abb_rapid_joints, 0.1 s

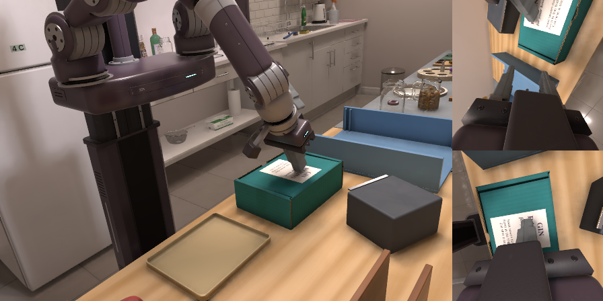R joints -12 59 11 77 -132 -37 65, 529 12 937, 1 45 -89, 100 -4 0, 0. L joints -16 19 39 123 13 -45 -90, 444 116 1013, 70 -4 -71, -71 3 -70, 50. Torso joints 815. Base. Camera 905 -606 1283, -64 67 -39, 75 66 -9
T_ROB_R: MoveAbsJ [-12.0,58.9,10.8,76.7,-132.3,-36.6,64.6], vmax, fine, tool0;
T_ROB_R: g_MoveTo 0.0;
T_ROB_L: MoveAbsJ [-15.9,18.6,39.2,122.7,12.9,-45.2,-89.6], vmax, fine, tool0;
T_ROB_L: g_MoveTo 49.6;
Set_torso [814.7];
Set_base [0.0,0.0,0.0];

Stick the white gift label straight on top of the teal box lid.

T_ROB_R: MoveAbsJ [-12.2,57.2,11.3,78.4,-131.9,-36.2,64.2], vmax, fine, tool0;
T_ROB_R: g_MoveTo 3.4;
T_ROB_L: MoveAbsJ [-7.0,14.8,36.1,124.7,5.0,-38.0,-90.6], vmax, fine, tool0;
T_ROB_L: g_MoveTo 50.2;
Set_base [-0.1,0.0,0.0];
